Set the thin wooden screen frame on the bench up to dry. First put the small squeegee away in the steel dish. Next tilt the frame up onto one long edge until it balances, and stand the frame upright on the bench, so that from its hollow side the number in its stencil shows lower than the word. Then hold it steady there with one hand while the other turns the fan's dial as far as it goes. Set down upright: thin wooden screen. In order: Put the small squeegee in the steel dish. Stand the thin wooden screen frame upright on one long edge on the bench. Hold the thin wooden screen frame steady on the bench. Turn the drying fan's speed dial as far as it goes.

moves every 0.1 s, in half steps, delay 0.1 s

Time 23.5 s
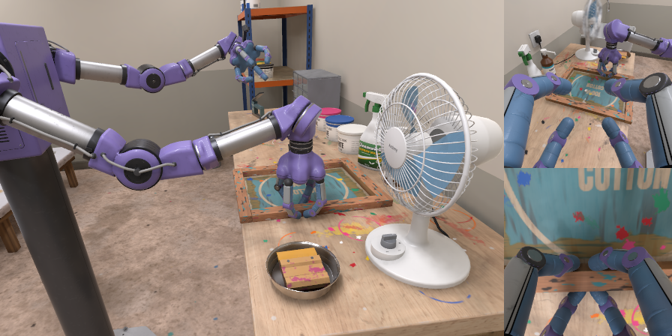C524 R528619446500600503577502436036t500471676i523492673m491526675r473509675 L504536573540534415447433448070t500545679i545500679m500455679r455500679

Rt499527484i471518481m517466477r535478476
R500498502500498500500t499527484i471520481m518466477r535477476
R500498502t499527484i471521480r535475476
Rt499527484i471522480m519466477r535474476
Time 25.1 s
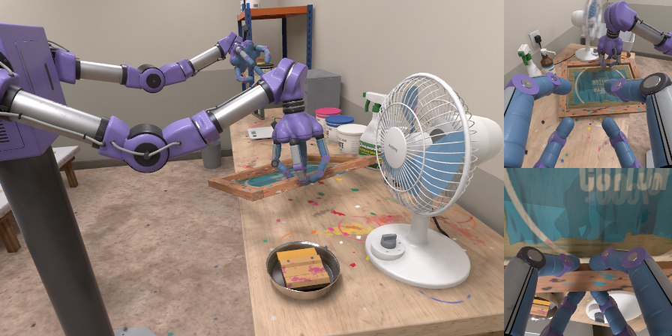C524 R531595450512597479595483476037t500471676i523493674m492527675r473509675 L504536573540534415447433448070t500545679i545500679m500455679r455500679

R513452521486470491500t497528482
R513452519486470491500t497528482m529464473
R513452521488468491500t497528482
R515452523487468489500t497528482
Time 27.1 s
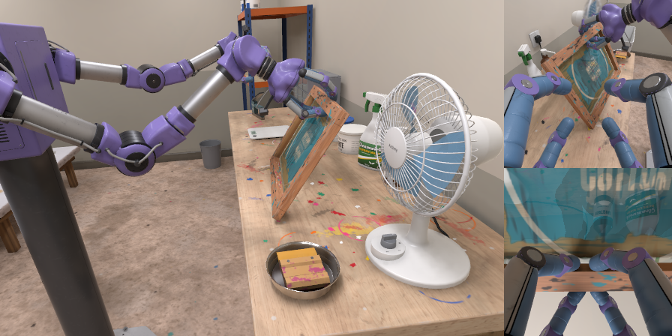C524 R551551477585552497538441571037t500471676i523493674m491527675r473509675 L504536573540534415447433448070t500545679i545500679m500455679r455500679

R503478520499474476500t496529482
R501482520499476474500t496529482
R497486516501476474500t496529481
R493486514503476474500t496529481
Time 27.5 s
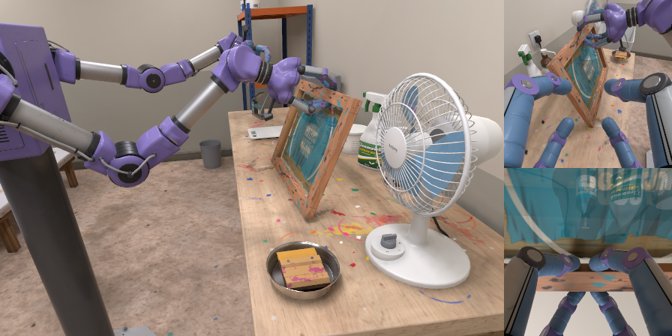C524 R552547482592536514513436576037t500471676i523493674m491527675r473509676 L504536573540534415447433448070t500545679i545500679m500455679r455500679

R487488513503478474500t496529481r536471473 L504502494
R483492511505480474500t496529481 L509508484
R480494507505480476500t496529481 L516514467
R478498503505482478500t496529482 L525520451
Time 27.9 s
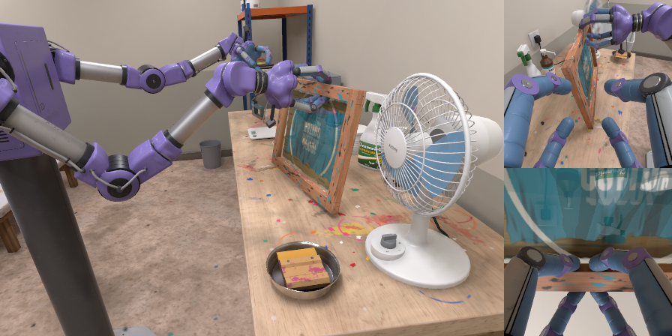C524 R549544485593519531489432573036t500471676i523493674m491527675r473509676 L505537571540534415447433448070t500545679i545500679m500455679r455500679

R478500501505486480500t496529482 L529522442
R482502501503490484500t496529482 L527522443
R486502501501492488500t496529482 L522516455
R490502499500496492500t496529482 L515510471
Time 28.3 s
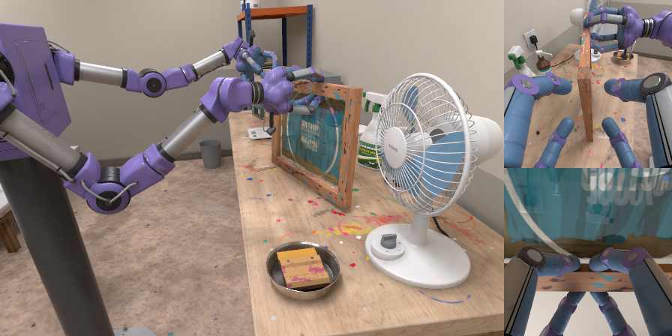C524 R544543486591506541474431568036t500471676i523493674m491527675r473509676 L511542559540534415447433448070t500545679i545500679m500455679r455500679

R494502500500498496500t496529482 L507506486
Rt496529482
Rt496529482
R500498500t496529482
Rt496528482
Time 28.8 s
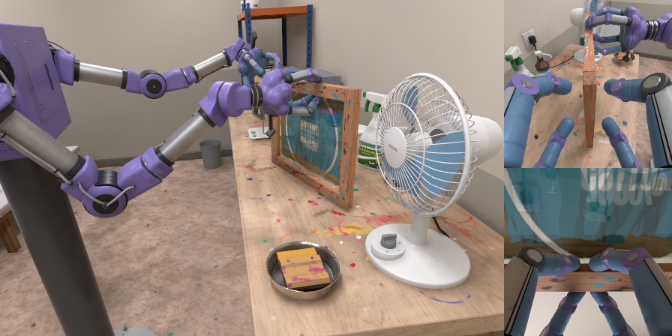C524 R543543486590504542472431566036t500471676i523493674m491527675r473509676 L512543556540534415447433448070t500545679i545500679m500455679r455500679

R500500498t497524486i478525486m527470480r530473480 L500500498
R498502496500500498500t497519490i484523491m525476486r525475485 L500502494
R498506494502500498500t497516492i488521493m523480489r521477488 L499504488
R498506492502500498500t498514493i490520495m522483490r518478490 L499504482
R498504492502500498500t498513494i492519496m521485492r516479492 L503506476500500498500
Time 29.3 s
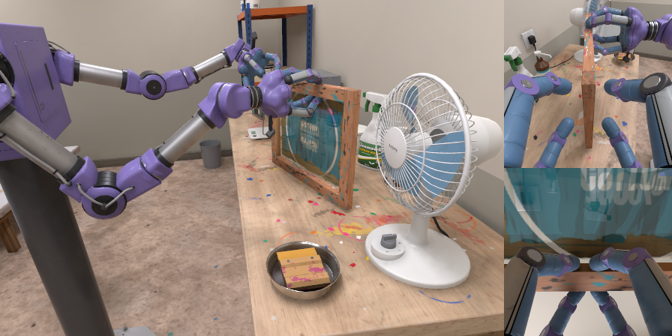C524 R543544485590503543471430565037t500470677i523493674m491527676r472508676 L512543555540534415447433448070t500545679i545500679m500455679r455500679

R498504492502500498500t498512494i493518496m520486492r514480492 L506510468
R500504494t498511495i494518497m519487493r513481493 L510514461
R500502498500500500500t498511495i494517497m519488494 L516516459
Rt498510495m519489494r512482494 L518514459t500488500i488500500m500512500r512500500
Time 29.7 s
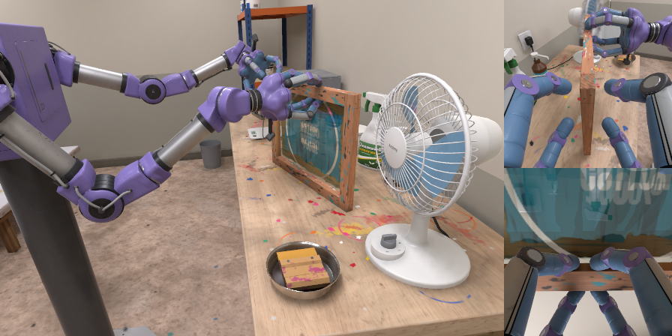C524 R543545483590502543471429564038t500470677i524493675m492527676r472508676 L514545549540534415446434448070t500545679i545500679m500455679r455500679

Rt498510495i494516497 L516514463
Rt498510495m518490495r511482494 L512512469t500488500i488500500m500512500r512500500
Rt498510495 L509510480t500487500i487500500m500513500r513500500
Rt498510495 L505506490t500488500i488500500m500512500r512500500
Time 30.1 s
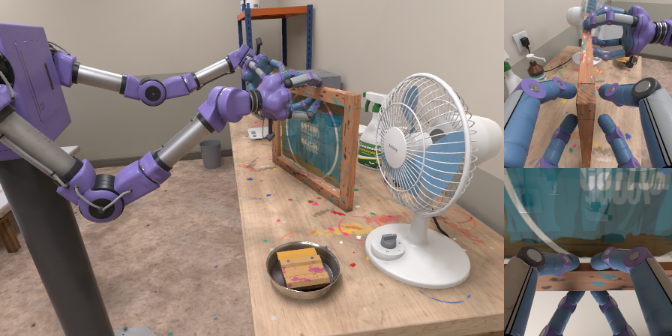C524 R543545483590502543471428564039t500469677i525494675m492527676r472508676 L517548541540534415446434448048t500533679i534500679m500466679r466500679

Rt498510495 Lt500500499i498500499m500502499r502500499
Rt498510495m518491495r511483495 L500502498t500499497i496501496m499505496r503500496
Rt498510495 L500508498t500495494i490502492m498510492r508499493
Rt498510495 L500508500
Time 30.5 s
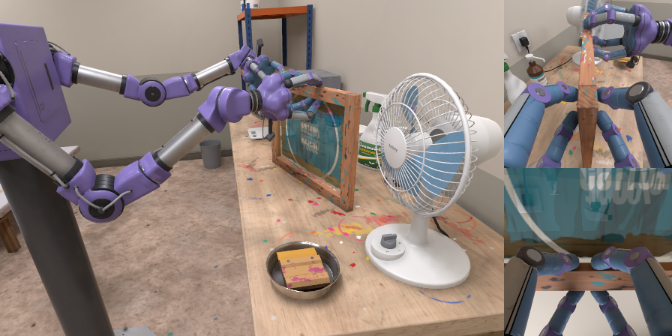C524 R543545483590502543471429564039t500469677i526494675m492527676r472508676 L518549539540534415446434448037t500528679i529499679m501471679r473501678

Rt498510496 Lt500494497i492502496m498507496r506498497
Rt498510496r510483495 Lt500493497i492503496m497507496r506497497
Rt498510496 Lt500492497i490503496m496509496r508497497
Rt498510495 Lt500492496i490504495r509496496
R500500500t499505498i497504499m505495498r506495498
Rt500499500i499500500m500499500r501500500 Lt500492496r508496496
Rt500498500i502500500m500502500r498500500
Rt500496500i504501500m501504500r496499500 Li489505495m495510495
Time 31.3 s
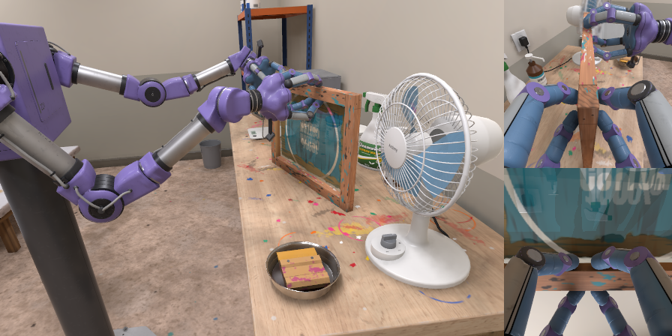C524 R543545483590502543471429564041t500468678i526493676m491529676r471509677 L518550539540534415446434448032t500526677i526499676m502474676r475502676

Rt500489500i514503501m504512501r487496501
Rt500486500i519505502m505517501r483495501
Rt500489501i516505503m506513502r487494502 Li490506495r508495496
Rt500496501i509504502m505507502r493495501
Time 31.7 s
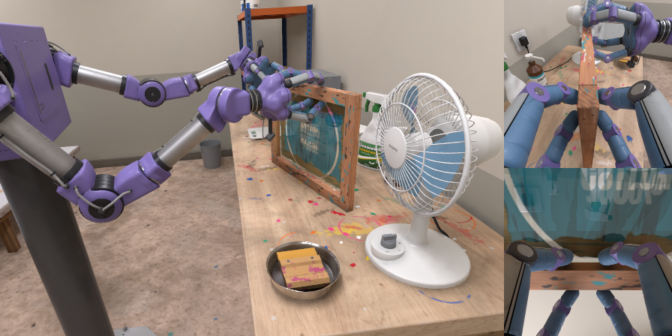C524 R543545483590502543471429564066t500456678i540497677m495541677r458505678 L518550539540534415446434448032t500526677i526499676m502474676r475502676

Li489507495m494509495
Rm502501501
R494500498r500499500
R486502493 Li490508495m494509496r508494496
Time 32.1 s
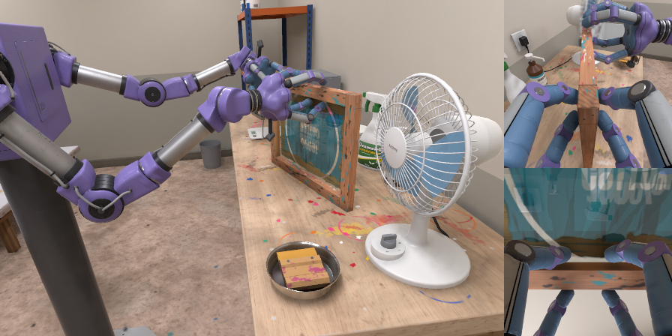C524 R543545483590502543471429564072t500454679i546500678m499546679r454501678 L518550539540534415446434448032t500526677i526499676m502475676r475502676

R469502480498500500500
R450502465496500500500
R443508449490500507500
R453514434483498515500 Lt500491496i489509495m493509496
